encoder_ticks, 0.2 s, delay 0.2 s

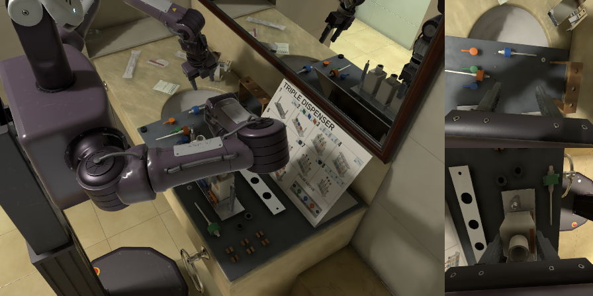R joints 100 23 -118 107 -65 2 82, 416 -72 141, 0 0 -100, -100 0 0, 55. L joints 119 42 -130 103 -68 -2 57, 535 278 230, 23 19 -95, 97 -2 23, 60. Torso joints 787. Base. Camera 31 -716 1080, 35 58 -73, 87 -50 1
3185,2307,708,3267,1314,2066,2985,55,3398,2526,570,3220,1274,2029,2695,60,787,0,0,2048

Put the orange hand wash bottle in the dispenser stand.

3184,2308,708,3267,1315,2066,2984,71,3399,2526,570,3220,1273,2029,2695,60,787,0,0,2048
